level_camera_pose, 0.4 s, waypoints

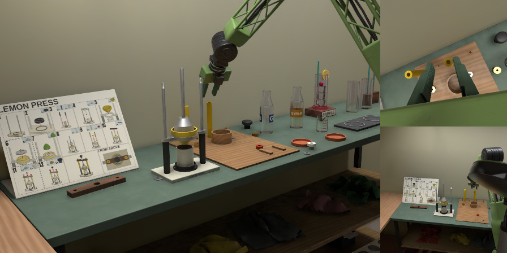R 61 349 1813, -25 83 50, 90 0 44, 40. Base. Camera 536, -1 25 97, 100 3 0
R515587703475583550590500544040 B500500500

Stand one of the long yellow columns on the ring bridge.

R516589706476582552591500542040
